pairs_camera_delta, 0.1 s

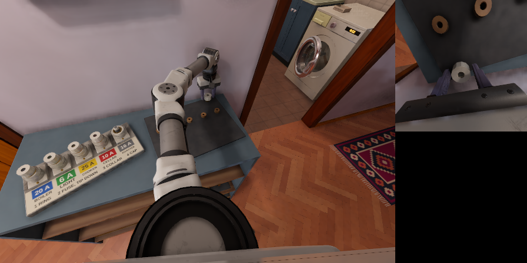R 56 -195 873, 0 60 80, -95 25 -19, 52. Base. Camera 1423, 0 -60 -80

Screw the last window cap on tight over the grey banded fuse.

position x=+0 y=+0 z=+0 grip=-21
